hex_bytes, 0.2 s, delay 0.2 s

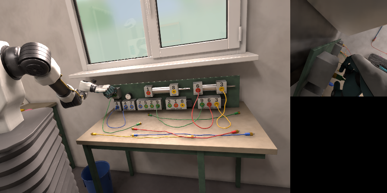R -282 332 1196, 52 84 12, 84 -48 -24, 15, tips 17 26 107, 17 68 108, 7 44 73, -10 41 64, -22 40 57. Base. Camera 478, -4 29 96, 99 14 0

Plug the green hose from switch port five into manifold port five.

6F88CD77273576C7CDD9580080080080080080080080080080080080080C7FE80E800800800
